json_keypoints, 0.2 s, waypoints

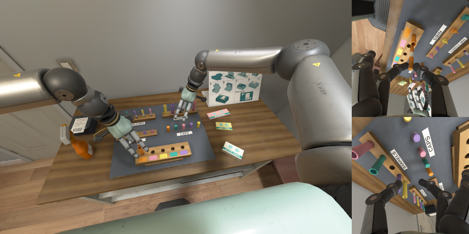R 632 -142 168, 6 26 -96, -91 40 5, 35, tips 0 -27 145, 23 102 129, 0 26 146, -23 102 129. L 432 112 235, 4 -26 -96, 94 34 -5, 6, tips 0 14 144, 23 -80 144, 0 -10 146, -23 -80 144. Base. Camera 131 -13 714, 62 -11 -78, -17 -98 0
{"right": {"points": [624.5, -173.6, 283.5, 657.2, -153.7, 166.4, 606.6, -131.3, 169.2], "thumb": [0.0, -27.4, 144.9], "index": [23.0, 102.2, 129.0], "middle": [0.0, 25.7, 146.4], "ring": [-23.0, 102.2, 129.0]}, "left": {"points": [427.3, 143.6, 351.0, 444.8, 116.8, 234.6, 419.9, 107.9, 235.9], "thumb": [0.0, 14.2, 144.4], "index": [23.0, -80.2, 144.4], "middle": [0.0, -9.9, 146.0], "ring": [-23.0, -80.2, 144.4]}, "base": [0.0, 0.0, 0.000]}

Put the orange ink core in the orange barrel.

{"right": {"points": [656.2, -215.5, 283.5, 689.1, -194.6, 166.7, 637.7, -174.0, 169.1], "thumb": [0.0, -27.2, 144.8], "index": [23.0, 101.6, 129.5], "middle": [0.0, 25.9, 146.4], "ring": [-23.0, 101.6, 129.5]}, "left": {"points": [427.0, 144.0, 350.9, 441.4, 116.0, 234.7, 422.6, 109.3, 235.7], "thumb": [0.0, 5.3, 141.0], "index": [23.0, -79.8, 144.6], "middle": [0.0, 4.8, 139.1], "ring": [-23.0, -79.8, 144.6]}, "base": [-0.2, 0.1, 0.000]}
